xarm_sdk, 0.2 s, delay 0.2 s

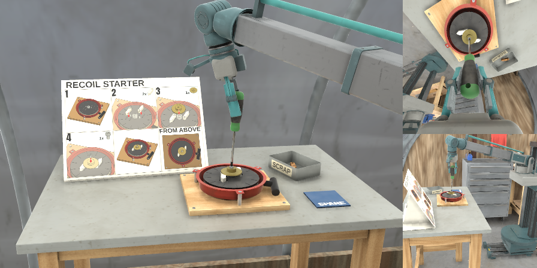R 849 466 1097, -5 -26 -97, 94 -34 5, 32. Camera -147 705 1341, 95 -14 -29, -15 -99 1
arm.set_servo_cartesian([849.2, 465.9, 1097.4, 177.3, 15.0, 69.3])
arm.set_gripper_position(283)

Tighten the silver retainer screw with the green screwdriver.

arm.set_servo_cartesian([858.1, 470.8, 1105.5, 179.8, 17.9, 102.2])
arm.set_gripper_position(3)
